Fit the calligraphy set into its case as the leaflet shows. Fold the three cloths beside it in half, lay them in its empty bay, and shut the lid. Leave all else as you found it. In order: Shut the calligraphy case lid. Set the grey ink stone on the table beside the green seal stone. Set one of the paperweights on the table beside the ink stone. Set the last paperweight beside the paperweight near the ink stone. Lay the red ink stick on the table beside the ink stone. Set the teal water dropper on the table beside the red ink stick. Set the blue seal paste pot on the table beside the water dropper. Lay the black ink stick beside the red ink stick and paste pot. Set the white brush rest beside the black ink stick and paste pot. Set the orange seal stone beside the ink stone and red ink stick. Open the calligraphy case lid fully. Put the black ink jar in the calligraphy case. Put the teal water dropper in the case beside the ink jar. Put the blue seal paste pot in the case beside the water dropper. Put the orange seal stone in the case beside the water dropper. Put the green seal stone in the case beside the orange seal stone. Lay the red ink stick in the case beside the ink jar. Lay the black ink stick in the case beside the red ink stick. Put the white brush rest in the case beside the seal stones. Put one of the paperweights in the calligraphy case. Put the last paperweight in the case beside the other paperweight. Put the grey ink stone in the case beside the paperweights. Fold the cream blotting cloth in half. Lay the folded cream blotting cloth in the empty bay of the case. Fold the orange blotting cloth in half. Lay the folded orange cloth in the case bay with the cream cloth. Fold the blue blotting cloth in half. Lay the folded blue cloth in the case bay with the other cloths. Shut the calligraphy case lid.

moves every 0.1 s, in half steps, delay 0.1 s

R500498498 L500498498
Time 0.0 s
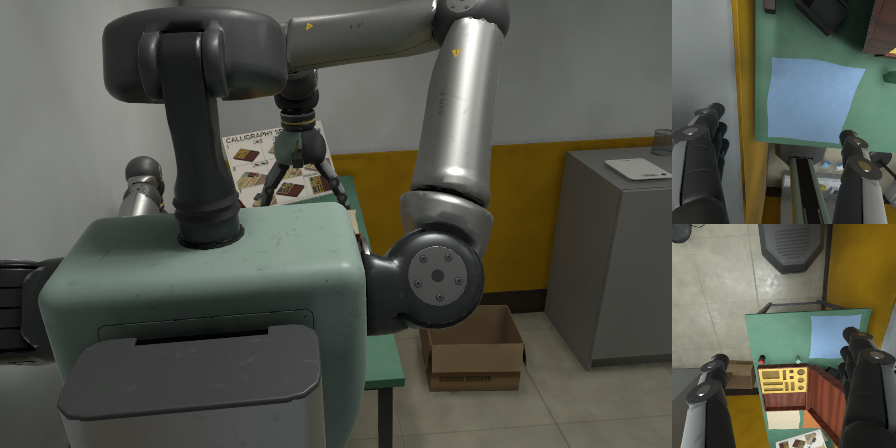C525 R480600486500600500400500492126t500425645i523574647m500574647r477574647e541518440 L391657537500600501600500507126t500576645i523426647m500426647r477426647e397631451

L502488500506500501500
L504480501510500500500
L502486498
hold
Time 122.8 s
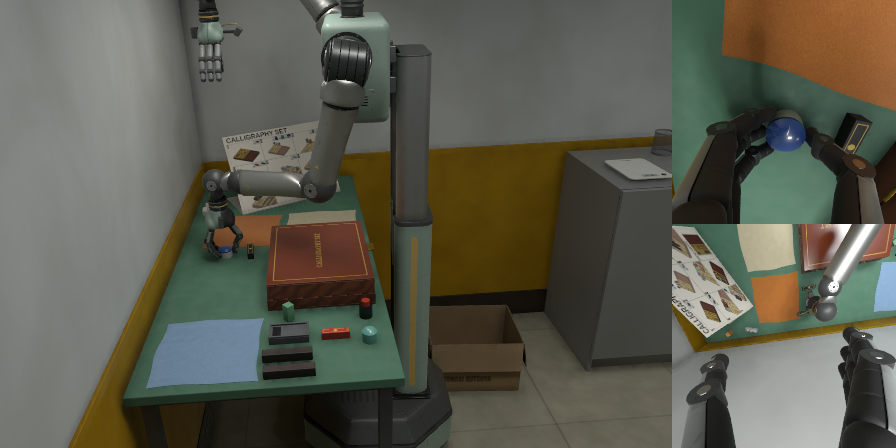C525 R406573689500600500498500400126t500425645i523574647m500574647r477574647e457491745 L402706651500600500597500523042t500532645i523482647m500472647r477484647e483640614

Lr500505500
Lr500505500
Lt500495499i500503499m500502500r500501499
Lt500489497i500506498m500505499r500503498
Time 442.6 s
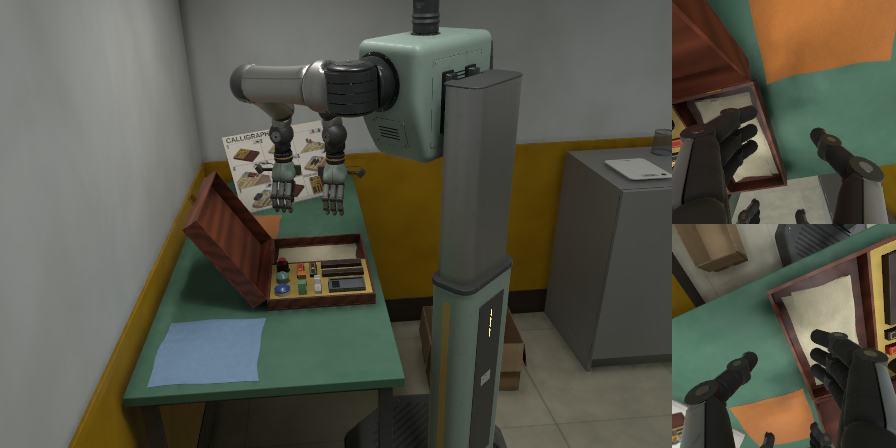C525 R495677665500600500475500403061t500460645i523538646m500538647r477539647e544572707 L453676675500600500525500597061t500540645i523462646m500461646r477461646e443568611

B522490512
B530487515
B536484519
B541481521
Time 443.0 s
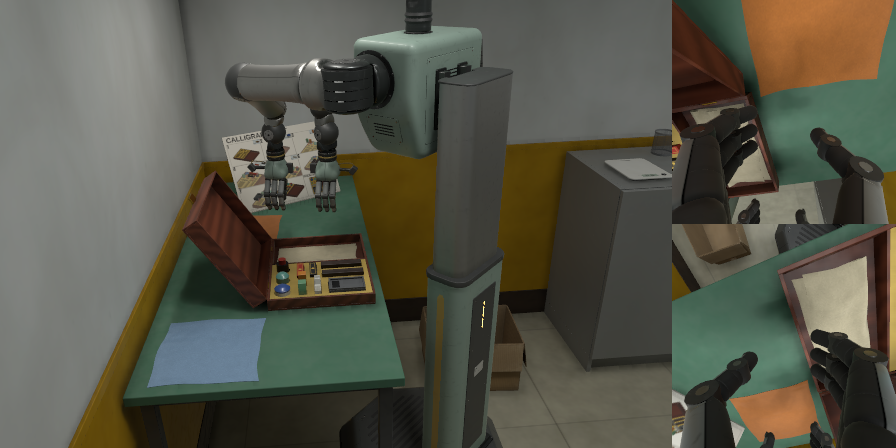C525 R486677675500600500480500402061t500460645i523538646m500538647r477539647e532572720 L444677683500600500520500598061t500540645i523462646m500461646r477461646e436568619

B544480523
B547479525
B549478527
B551478527
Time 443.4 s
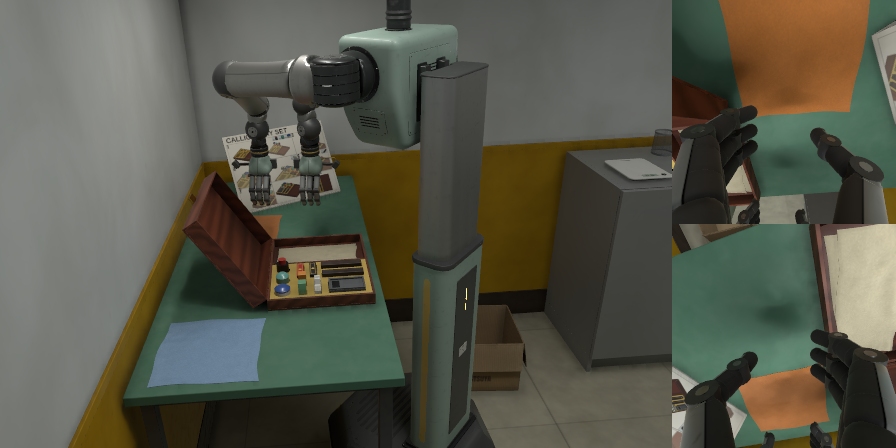C525 R473677688500600500486500401061t500460645i523538646m500538647r477539647e519572733 L431677693500600500514500599061t500540645i523462646m500461646r477461646e429568627

B550478526
B549479526
B546480525
B541481522
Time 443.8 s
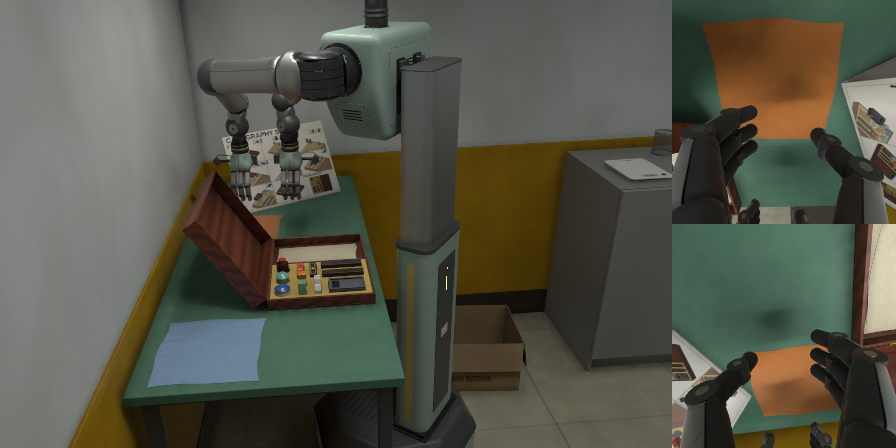C525 R454677704500600499495499400061t500460645i523538646m500538647r477539647e493572755 L411677706500600500505500600061t500540645i523462646m500461646r477461646e413568641

B536483519
B530487516
B524490513
B516493509
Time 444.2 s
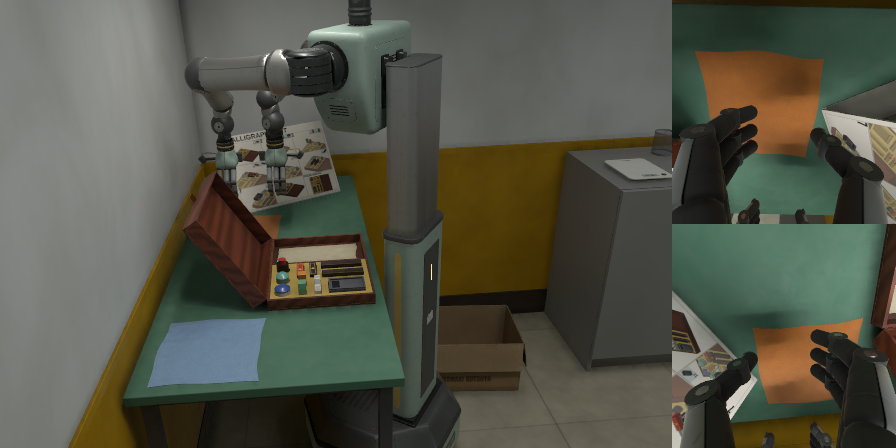C525 R443677712500600499500499400061t500460645i523538646m500538647r477539647e481572764 L400677712500600500500500600061t500540645i523462646m500461646r477461646e406567646

B508496504
hold
hold
hold
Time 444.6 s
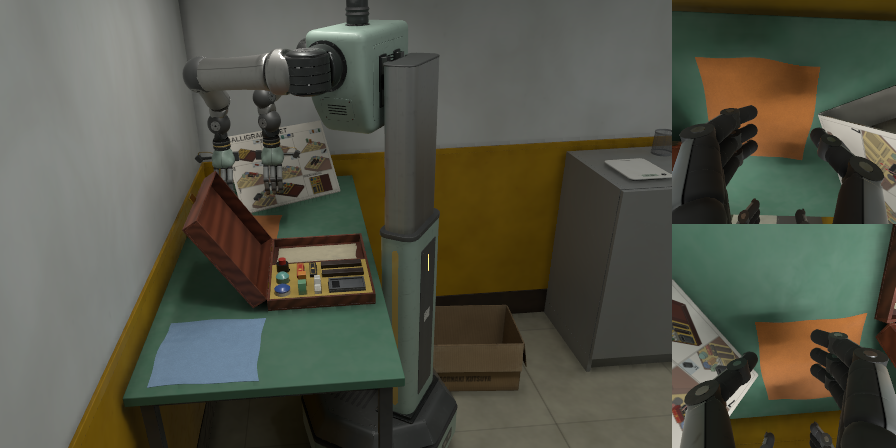C525 R441677713500600500501500400061t500460645i523538646m500538647r477539647e476572767 L398676712500600500499500600061t500540645i523462646m500461646r477461646e404568648

hold
hold
B495503497
B490507494
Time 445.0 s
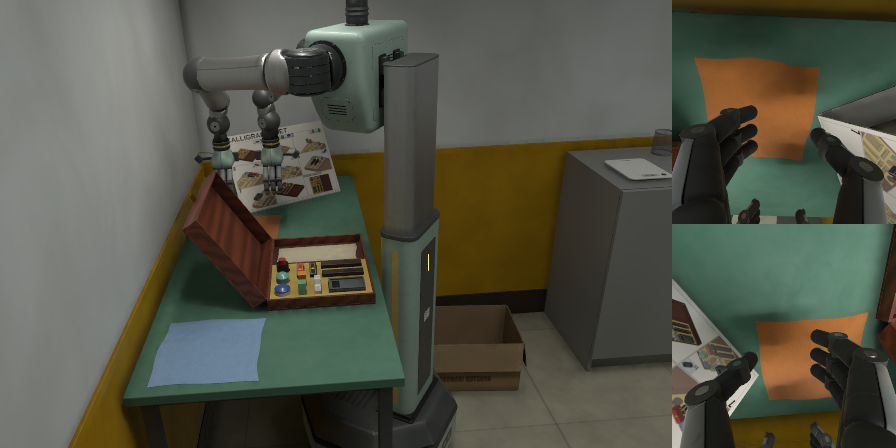C525 R441677713500600499500499400061t500460645i523538646m500538647r477539647e477572767 L398677713500600500500500600061t500540645i523462646m500461646r477461646e404568648

hold
hold
hold
hold
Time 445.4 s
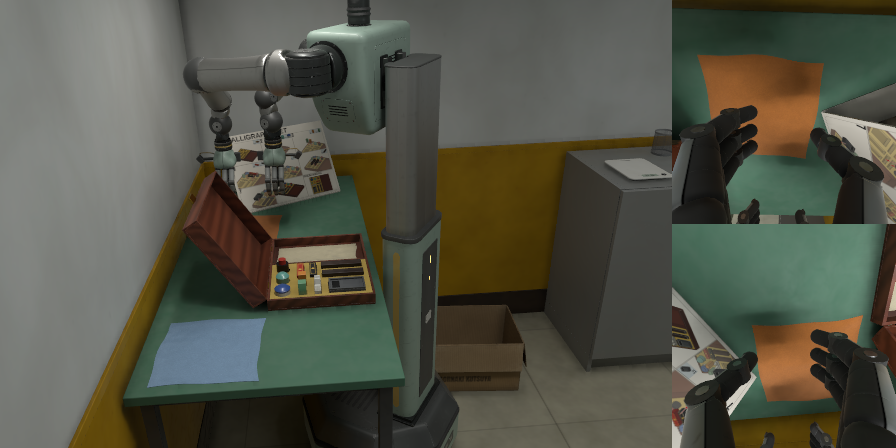C525 R443677711500600500500500400061t500460645i523538646m500538647r477539647e479572765 L400676710500600500500500600061t500540645i523462646m500461646r477461646e405568647

hold
hold
hold
hold
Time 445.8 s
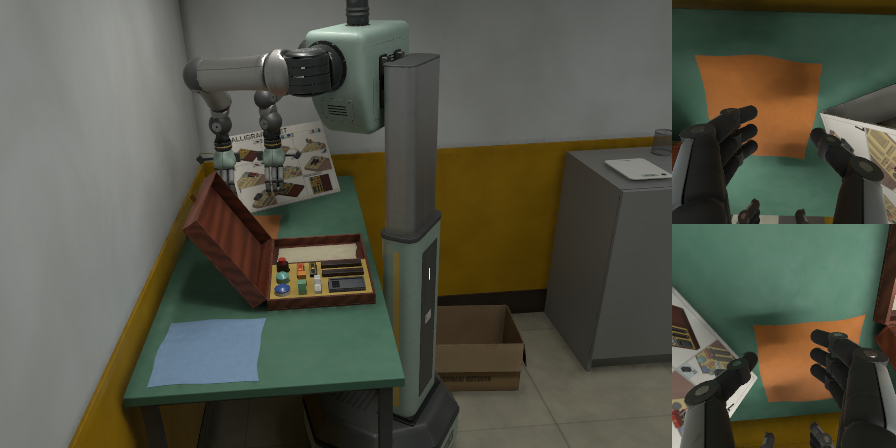C525 R443677712500600500500500400061t500460645i523538646m500538647r477539647e479572765 L400677711500600500500500600061t500540645i523462646m500461646r477461646e405567647

hold
hold
hold
hold
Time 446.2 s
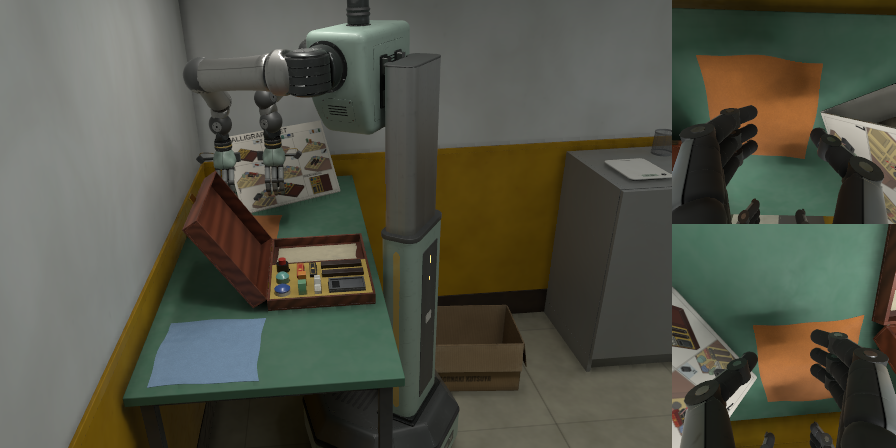C525 R443677712500600500500500400061t500460645i523538646m500538647r477539647e479572765 L400677711500600500500500600061t500540645i523462646m500461646r477461646e405568647

hold
hold
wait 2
B498501499
B495502497
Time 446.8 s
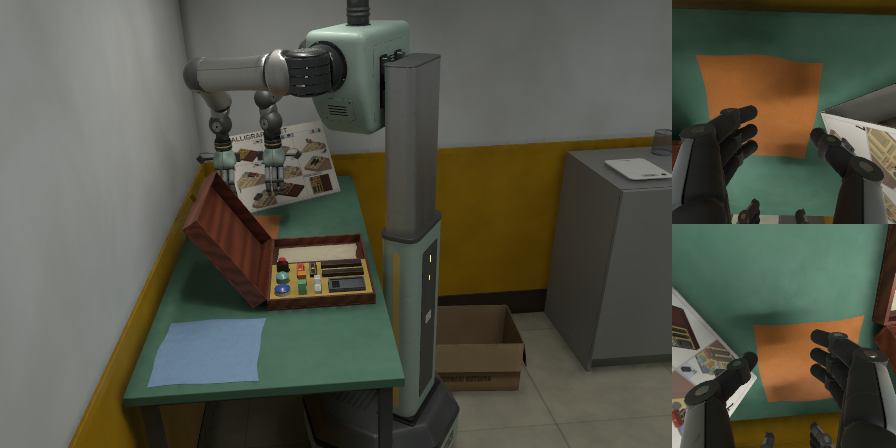C525 R443677712500600500500500400061t500460645i523538646m500538647r477539647e479572765 L400677711500600500500500600061t500540645i523462646m500461646r477461646e405568647

B495503497
B497502498
R499502496 L499502494 B502499501
R491514492 L493514491
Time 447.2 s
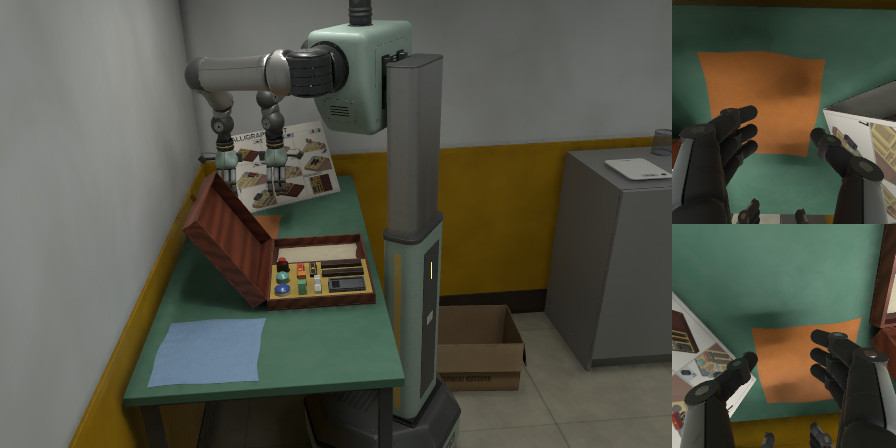C525 R444677710500600500499500400061t500460645i523538646m500538647r477539647e480572764 L401677710500600500501500600061t500540645i523462646m500461646r477461646e406568646

R486526488 L488526488
R485532479 L485532479
R483538467 L483540467
R476550460502498502500 L480550460502498502500
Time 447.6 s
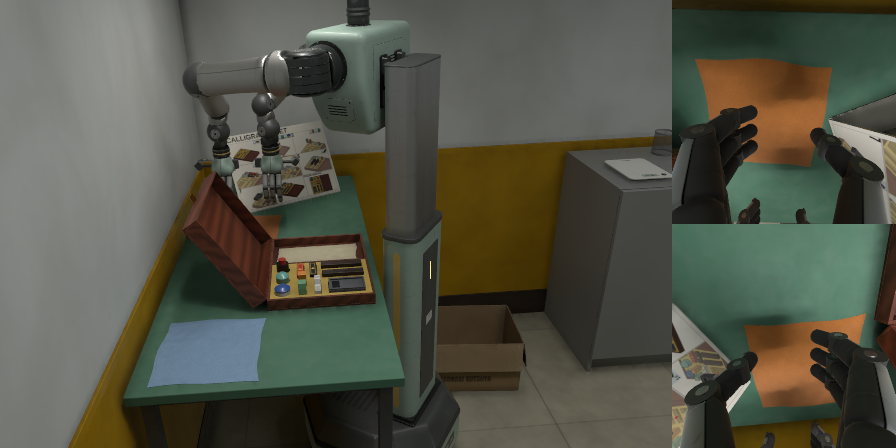C525 R440685707500600499499499400061t500460645i523538646m500538647r477539647e476577759 L397684706500600500501500600061t500540645i523462646m500461646r477461646e405572644

R474560461 L476558462
R475566468 L477566466
R481562477498500500500 L484564475498500500500
R490550486 L492550487
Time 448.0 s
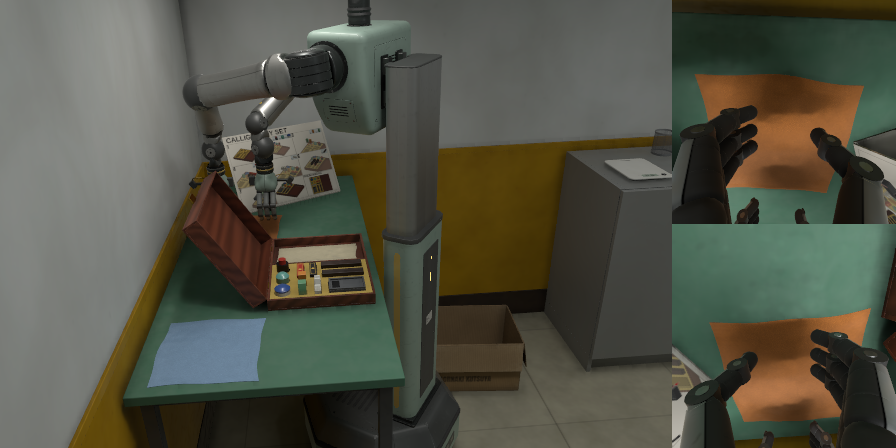C525 R434699700500600500500500400061t500460645i523538646m500538647r477539647e472587749 L392698699500600500500500600061t500540645i523462646m500461646r477461646e405580642

R497540491 L497538491
R501526494 L501526494
R501514496 L501512496
L500504498
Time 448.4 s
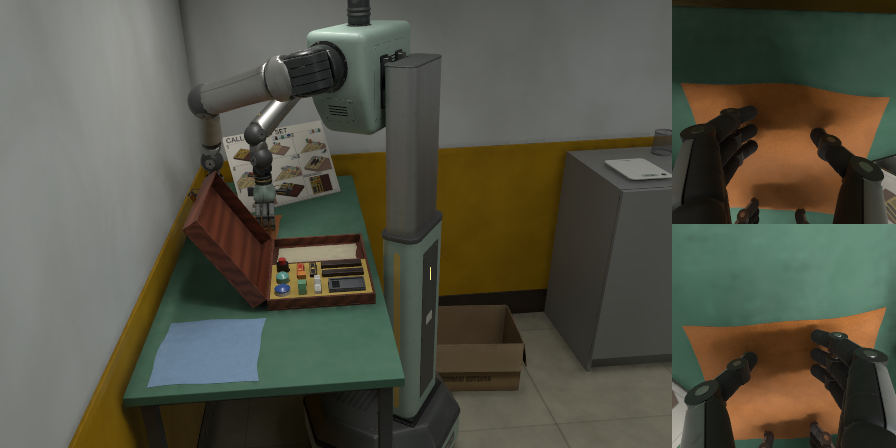C525 R434705698500600500500500400061t500460645i523538646m500538647r477539647e472591746 L391705698500600499500501600061t500540645i523462646m500461646r477461646e407584642

hold
hold
hold
L504496499
hold
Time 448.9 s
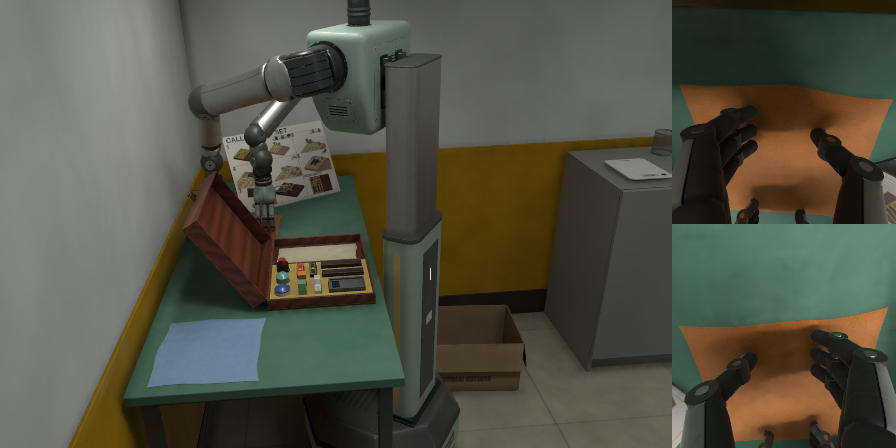C525 R433706698500600500500500400061t500460645i523538646m500538647r477539647e472592745 L391705698500600499500501600061t500540645i523462646m500461646r477461646e407585643

hold
R502498498
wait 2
R502502500 L500502500
R502506500e497498495 L500506500
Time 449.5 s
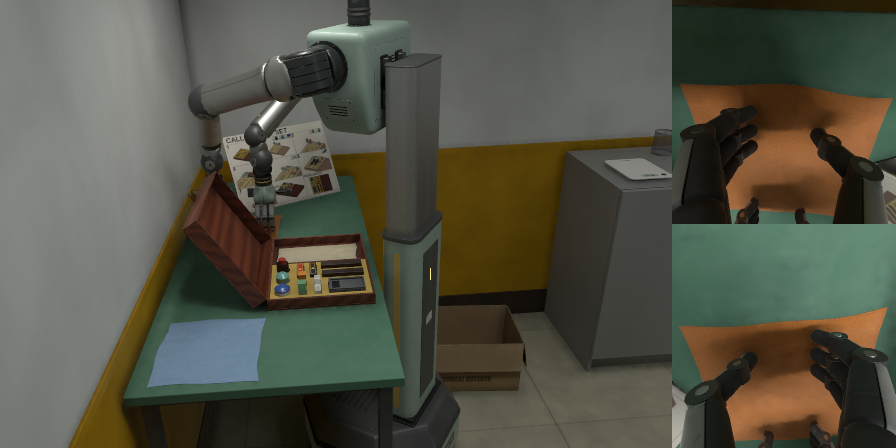C525 R433706698500600500500500400061t500460645i523538646m500538647r477539647e472592745 L391705698500600499500501600061t500540645i523462646m500461646r477461646e407585642

R500510500500498502500 L500510500
R498512500 L500510500
R500510500 L500508500500498500500
R502506500 L500506500
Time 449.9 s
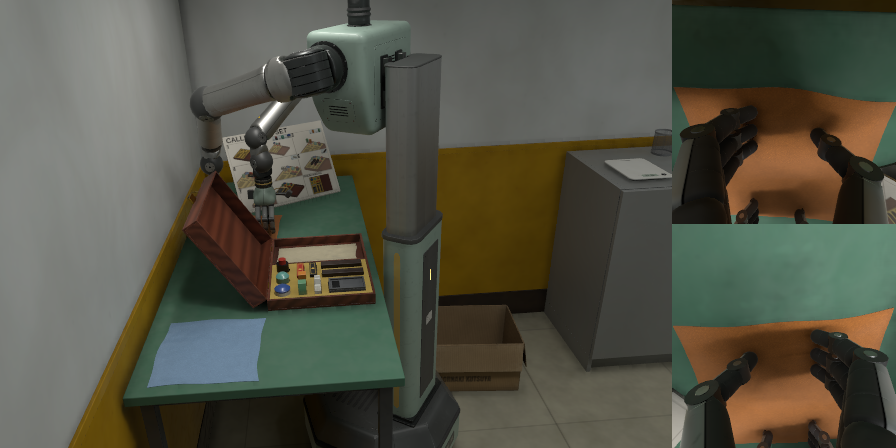C525 R433708698499600499501499400061t500460645i523538646m500538647r477539647e471592744 L391707698500600499500501600061t500540645i523462646m500461646r477461646e408587643

hold
hold
Rm500501500
hold
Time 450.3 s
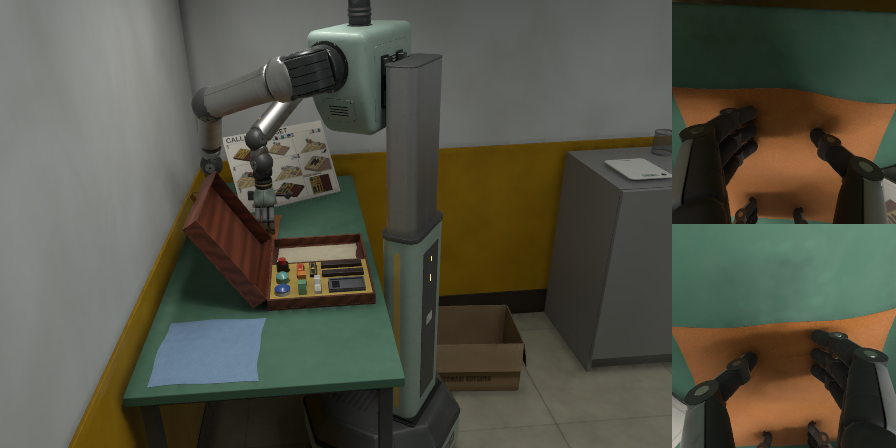C525 R433709698499600499501499400061t500460645i523538646m500538647r477539647e471592744 L391708698500600499499501600061t500540645i523461646m500461646r477461646e408587644

Rt500502500i500499501m500498500r500498500 Lt500499500i500502500m500502500r500502500
Rt500505500i500495501m500495500r500495500 Lt500495500i500505500m500505500r500505500
Rt500509500i500491500m500491500r500491500 Lt500491500i500509500m500509500r500509500
Rt500511500i500488500m500489500r500489500 Lt500488500i500512500m500511500r500511500
R502502502500500500500t500505499i500496499m500498499r500498499 Lt500499500i500501500m500501500r500500501
R502502500t500514497i500492499m500494499r500494499 Lt500490498i500505499m500504499r500504499
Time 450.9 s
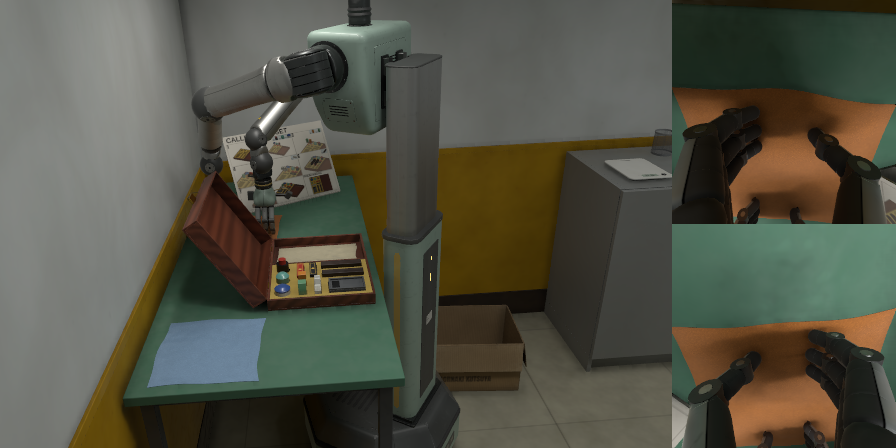C525 R433708698499600499501499400048t500465645i523534647m500531647r477531647e471592744 L390707698500600500499500600050t500536645i523466647m500468647r477469646e408587644

Rt500522494i500487498m500490498r500490498 Lt500482495i500509498m500508498r500508498
Rt500522494i500487498m500489498r500489498 Lt500476493i500513498m500512498r500511497
Rt500516495i500487498m500490498r500490498 Lt500480494i500512498m500510498r500510498
Rt500490504i500501501m500504502r500504502 Lt500488497i500512499m500508499r500508499
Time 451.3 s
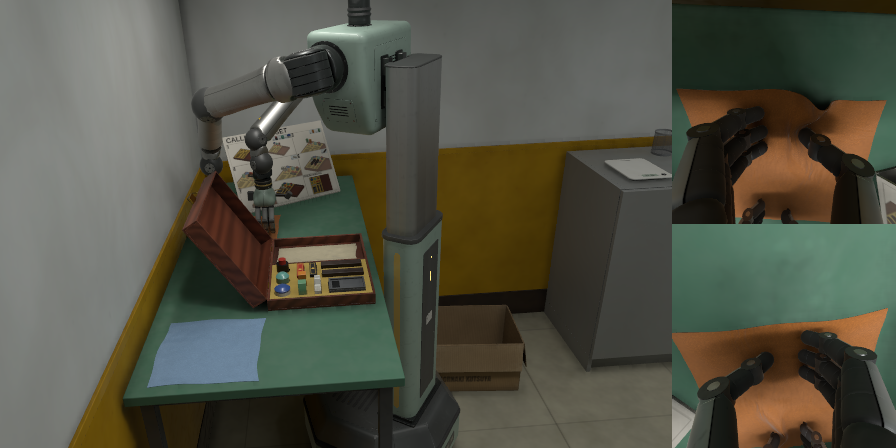C525 R433709698500600499501499400021t500482641i523525646m500522645r477522645e471593744 L390708698500600499499501600029t500522642i523471645m500476645r477476645e408587644

Rm500507502 Lt500497501i500507500m500504500r500505500
Ri500507502 Lt500503503m500502501r500502501
Ri500506502r500504501 Lt500505504i500503501
Rt500495501i500505501r500504500 Lt500505503m500499501r500499501
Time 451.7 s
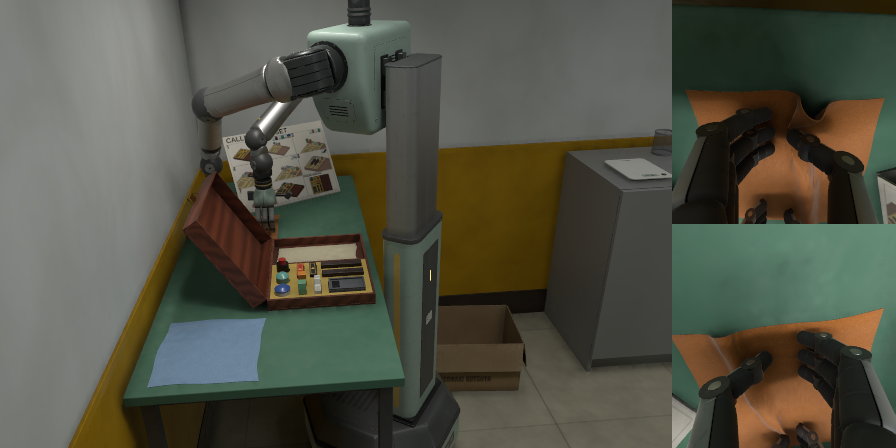C525 R433709698500600499501499400029t500477644i523524646m500524646r477524647e471593744 L390708698500600499499501600012t500513640i523478645m500482645r477483644e409587644

R502498500t500495501i500505501 L502498498500500500500m500500501
Rt500494501i500505501 Li500503500r500500501
Ri500504501r500499500 L502500500t500501501i500503500r500501501
Rt500497500r500499500 Lm500501500
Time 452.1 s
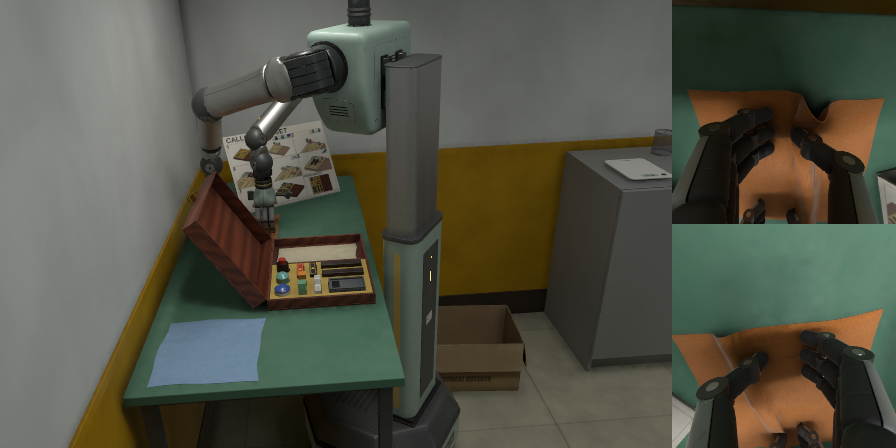C525 R433708699500600499501499400035t500473645i523527647m500526646r477527647e471592744 L390708698500600499498501600017t500517643i523479646m500482646r477482645e409587644

Lt500499500
Rt500501500 Lt500500501
Rt500498500i500505500m500503500r500503500 L502498500t500501500i500502500
R500494498t500495500i500510500m500507500r500506500 L502492500t500510501i500495500m500492501r500492501
R502486498t500491500i500514500m500510500r500510500 L502486498t500522501i500483500m500480501r500480501
R502482500t500489500i500512500m500511500r500511500 L502482498t500527501i500479500m500479501r500480501
